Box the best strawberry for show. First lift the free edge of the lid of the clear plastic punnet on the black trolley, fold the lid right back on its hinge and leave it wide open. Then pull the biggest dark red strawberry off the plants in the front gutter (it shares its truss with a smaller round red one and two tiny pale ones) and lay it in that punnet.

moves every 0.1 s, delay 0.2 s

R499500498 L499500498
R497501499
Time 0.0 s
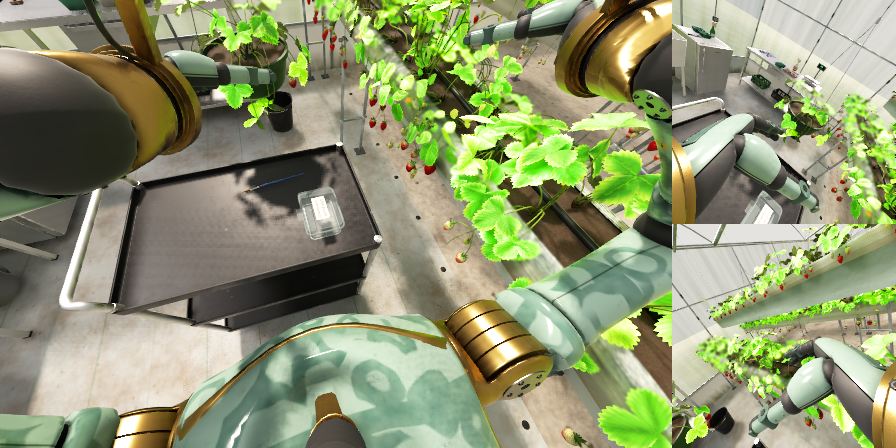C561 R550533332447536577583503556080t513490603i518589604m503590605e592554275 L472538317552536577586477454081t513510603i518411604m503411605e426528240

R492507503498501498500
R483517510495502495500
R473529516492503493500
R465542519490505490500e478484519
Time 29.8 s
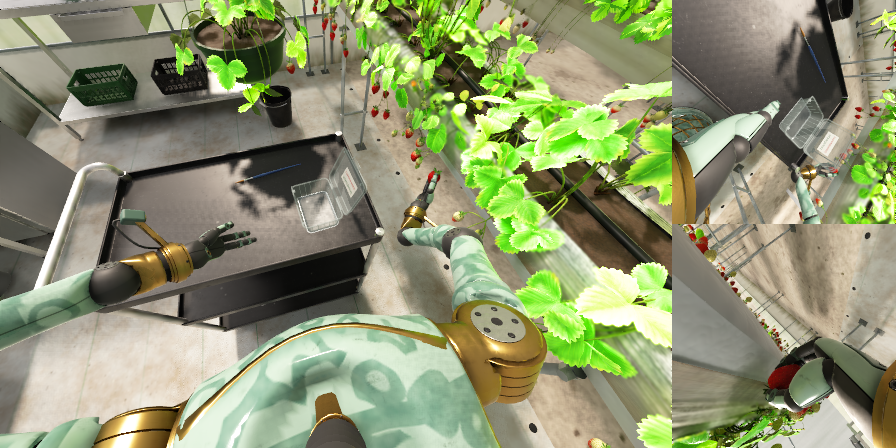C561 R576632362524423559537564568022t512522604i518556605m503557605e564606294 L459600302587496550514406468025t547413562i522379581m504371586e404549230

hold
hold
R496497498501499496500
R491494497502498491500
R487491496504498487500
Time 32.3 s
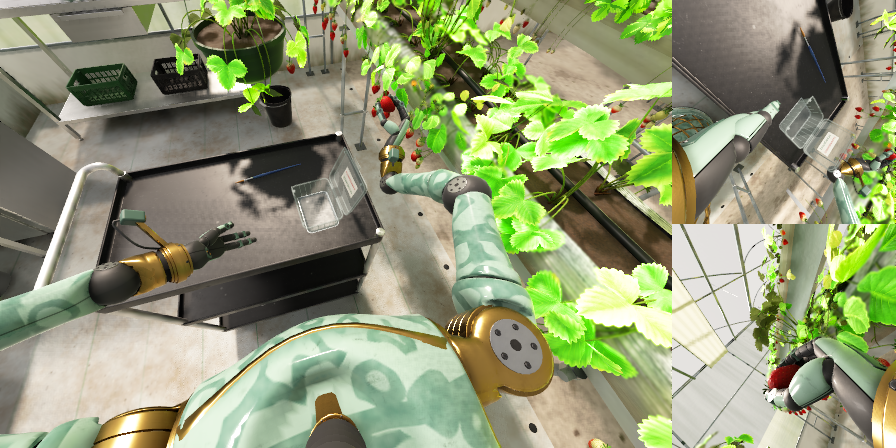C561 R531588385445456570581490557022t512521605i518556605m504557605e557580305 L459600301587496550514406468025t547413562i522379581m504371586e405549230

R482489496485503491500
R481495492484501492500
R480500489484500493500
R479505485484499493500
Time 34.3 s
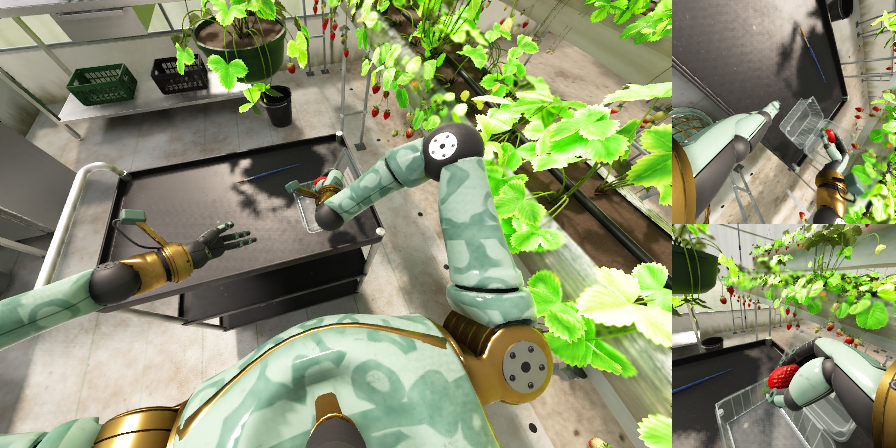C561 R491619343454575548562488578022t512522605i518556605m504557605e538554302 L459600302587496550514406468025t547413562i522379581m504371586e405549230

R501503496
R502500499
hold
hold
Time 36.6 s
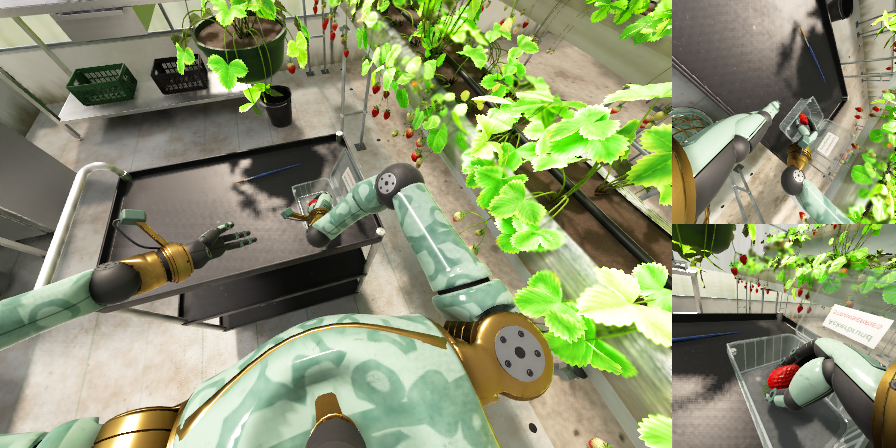C561 R485643344457579543558487581022t512522605i518556605m504557605e527572303 L459600302587496550514406468025t547413562i522379581m504371586e405549230

hold
hold
Rt501510498i499492498
Rt500503499i500497499m500499499
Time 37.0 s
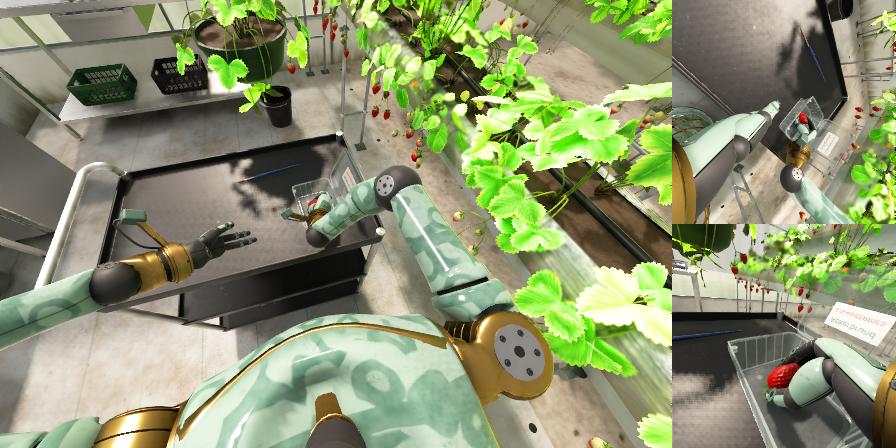C561 R485644345457579544558487581022t513522605i518556605m504557605e527573304 L459600302587496550514406468025t547413562i522379581m504371586e405549231

Rt500499500i500501500m500501500
Rt500498500i500502500m500503500
Rt500497500i500503500m500504500
Rt500496500i500504500m500505500
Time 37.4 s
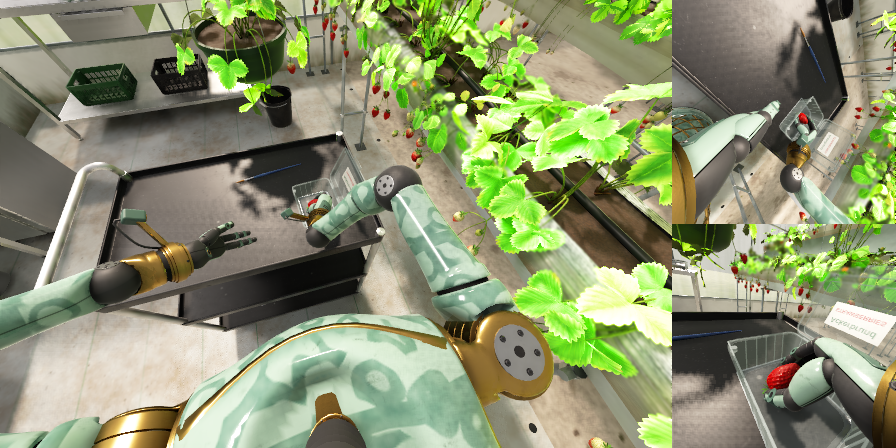C561 R485644344457579543558487581024t513520605i518557605m504557605e527573304 L459600302587496550514406468025t547413562i522379581m504371586e405549231

Rt500491500i500510500m500509500
hold
Rt499494500
Rt499496500i500502500
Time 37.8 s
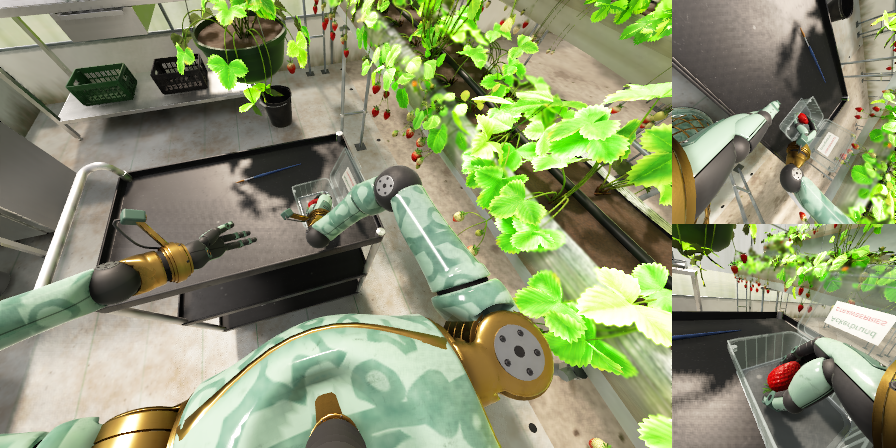C561 R485644344457579543558487581035t513516605i518563606m504564605e526573303 L459600302587496550514406468025t547413562i522379581m504371586e405549230

hold
hold
Rt499498499
hold
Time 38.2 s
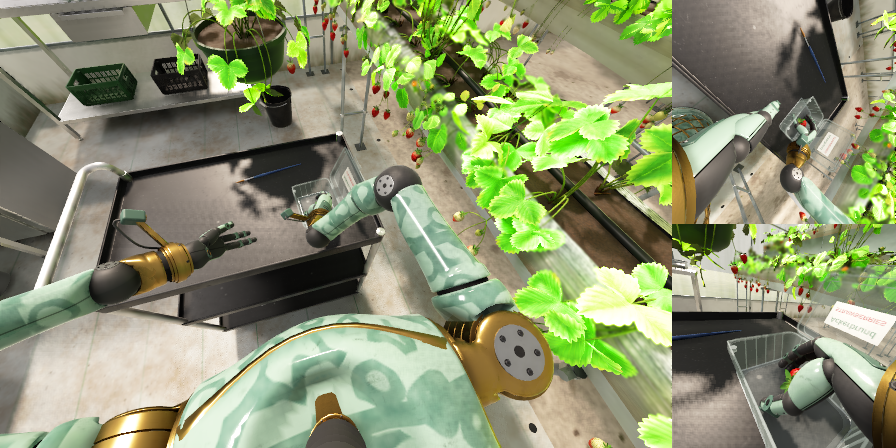C561 R485644344457579543558487581045t513510605i518569606m504568605e526573303 L459600302587496550514406468025t547413562i522379581m504371586e405549231

hold
Rt499499500
hold
Rt498500500
R501499499
R503494498
R504487496t499500501e507493502
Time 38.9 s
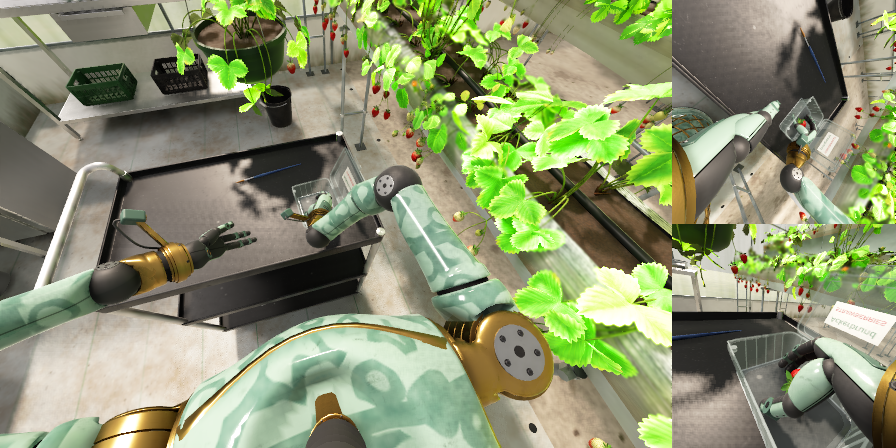C561 R485644344457579543558487581047t513509604i518569606m504568605e526573303 L459600302587496550514406468025t547413562i522379581m504371586e405549231

R505483495t501501501e508490502
R506482495e505486500
R505482495t501501500e504484499
R506480494e506484499
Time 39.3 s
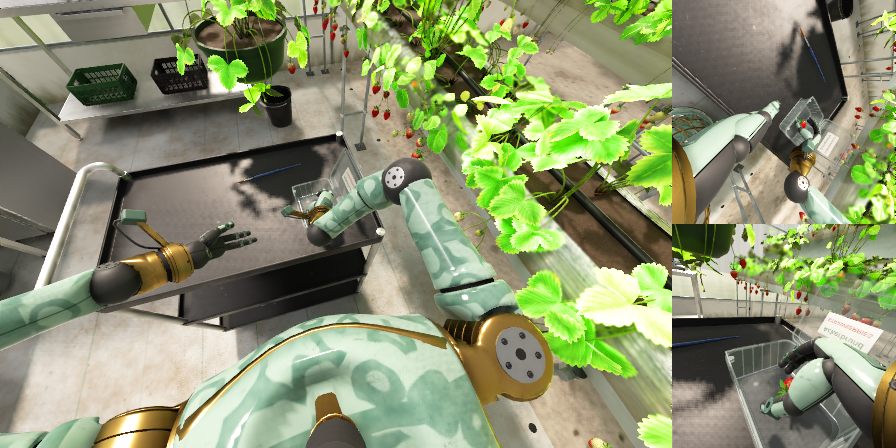C561 R486638343457579543558487581046t512509605i518569606m504568605e529570304 L459600302587496550514406468025t547413562i522379581m504371586e405549230

R508473492e512480499
R510466490e514474496
R512461488
R513459488
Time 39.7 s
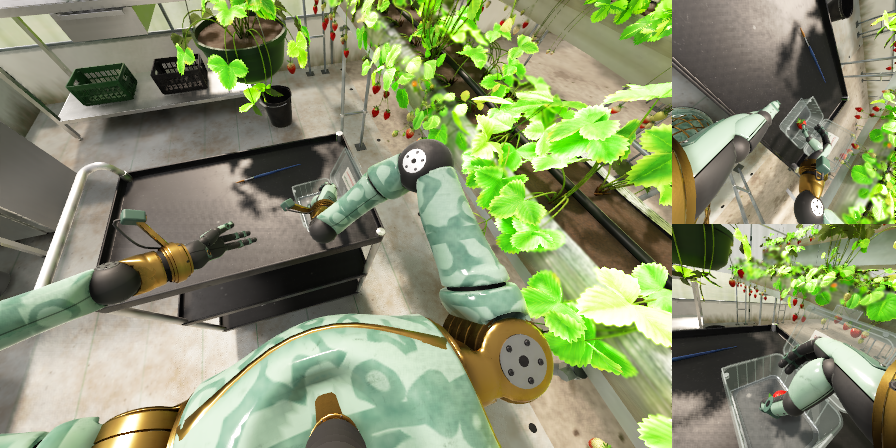C561 R489627340457579543558487581046t512510605i518569606m504568605e533561303 L459600302587496550514406468025t547413562i522379581m504371586e405549230

R511464489
R508473491
R505486496
R502496499
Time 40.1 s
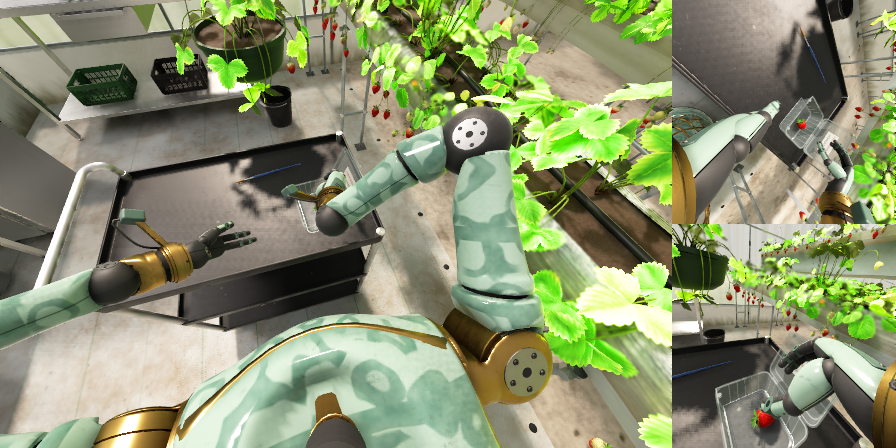C561 R493611336457579543558487581046t512510605i518569606m504568605e540547300 L459599302587496550514406468025t547413562i522379581m504371586e405549231

hold
hold
hold
hold
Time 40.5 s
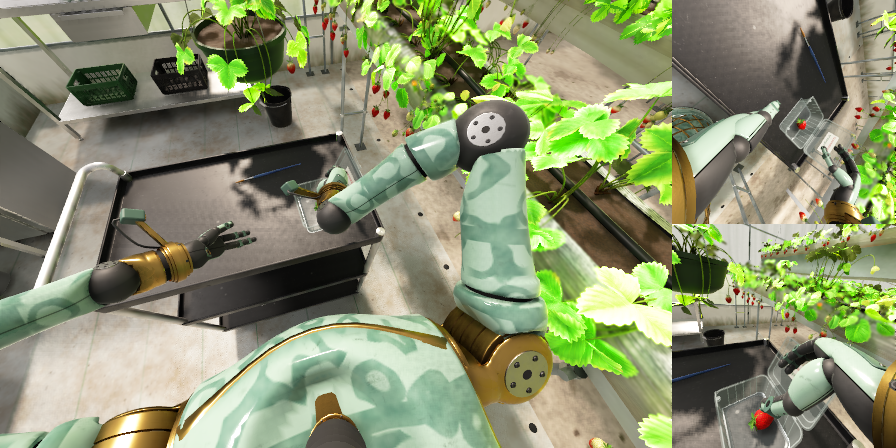C561 R494608335457579543558487581046t512510605i518569606m504568605e542544298 L459599302587496550514406468025t547413562i522379581m504371586e405549231

hold
hold
hold
hold
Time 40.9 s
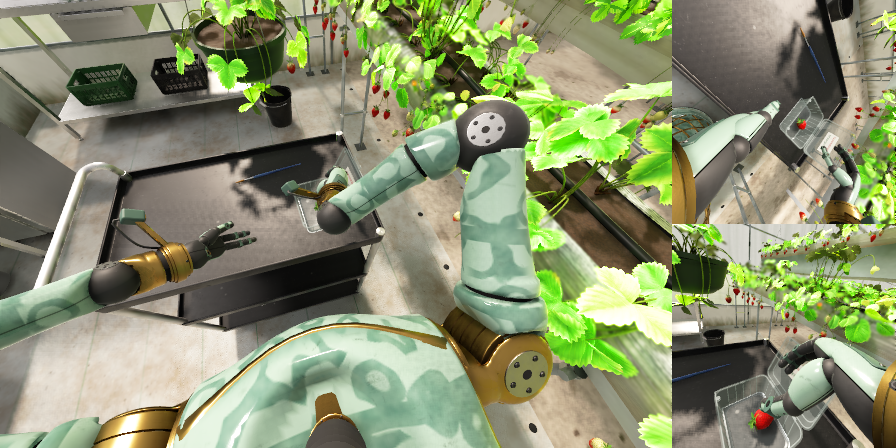C561 R494608335457579543558487581046t512510605i518569606m504568605e542544298 L459599302587496550514406468025t547413562i522379581m504371586e405549231

hold
hold
hold
hold
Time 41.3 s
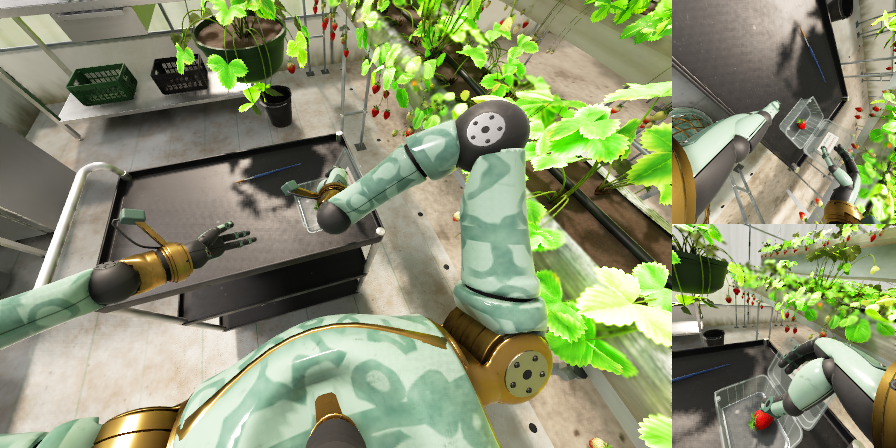C561 R494608335457579543558487581046t512510605i518569606m504568605e542544298 L459599302587496550514406468025t547413562i522379581m504371586e405549231

done
